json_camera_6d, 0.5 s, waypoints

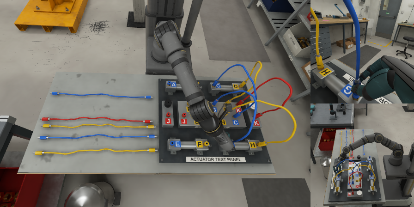R 296 154 570, 58 24 78, 24 86 -44, 2, tips 15 30 104, 14 50 106, 6 38 53. Base. Camera 1482, 5 -44 -89
{"arm": {"position": [0.296, 0.154, 0.570], "rotation": [0.778, -0.447, -0.441, 0.243, 0.862, -0.445], "gripper": 0.002, "thumb": [0.015, 0.030, 0.104], "index": [0.014, 0.050, 0.106], "middle": [0.006, 0.038, 0.053]}, "base": [0.000, 0.000, 0.000]}

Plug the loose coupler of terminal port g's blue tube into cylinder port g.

{"arm": {"position": [0.291, 0.153, 0.562], "rotation": [0.849, -0.404, -0.340, 0.245, 0.872, -0.424], "gripper": 0.009, "thumb": [0.015, 0.024, 0.105], "index": [0.014, 0.055, 0.106], "middle": [0.006, 0.038, 0.052]}, "base": [0.000, 0.000, 0.000]}
